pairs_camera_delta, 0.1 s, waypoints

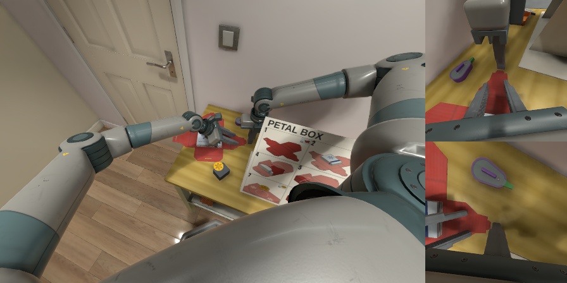R 185 -3 790, 0 57 82, 100 5 -4, 0. L 106 -12 789, 72 26 64, 20 81 -55, 40. Base. Head -22 55. Camera 662, 0 -57 -82

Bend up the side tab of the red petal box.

R: position x=-5 y=-1 z=+4 rotation rx=+0.0 ry=-0.1 rz=-0.1 grip=+1 | L: position x=+0 y=+5 z=+5 rotation rx=-0.2 ry=-0.6 rz=+0.5 grip=-1 | base forward=+0 left=+0 turn_left=+0.0 | head pan=+0.1 tilt=-0.2
